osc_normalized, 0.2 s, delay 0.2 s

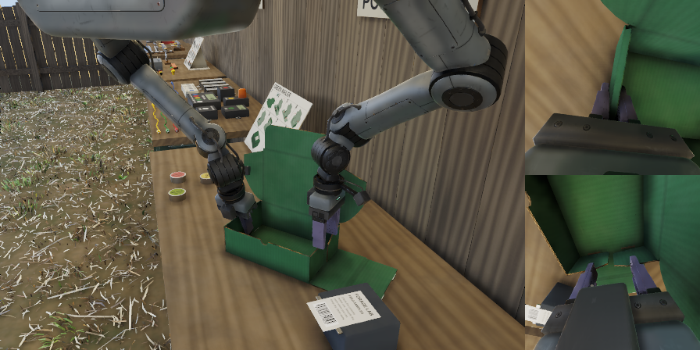R 340 -165 84, 0 1 -100, 100 -8 0, 62. L 356 72 35, 34 -3 -94, -8 -100 0, 16. Base. Camera -461 -436 611, 80 44 -40, 48 -88 -2

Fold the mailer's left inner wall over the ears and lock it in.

[0.000, 0.000, 0.000, 0.000, 0.000, 0.000, -0.34, -0.001, -0.001, 0.005, -0.012, -0.003, 0.001, 1.00, 0.000, 0.000, 0.000]
